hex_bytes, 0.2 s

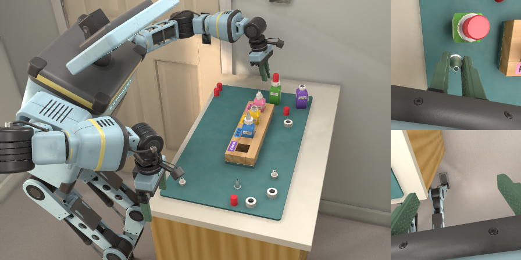R -164 893 873, 0 100 0, -27 0 -96, 110. L 225 961 1606, 21 97 -13, -54 0 -84, 17. Base. Camera 1074, -4 60 80, 100 6 0

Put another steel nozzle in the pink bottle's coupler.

8008008008008008000008D097867A8147F6760DC7800800800
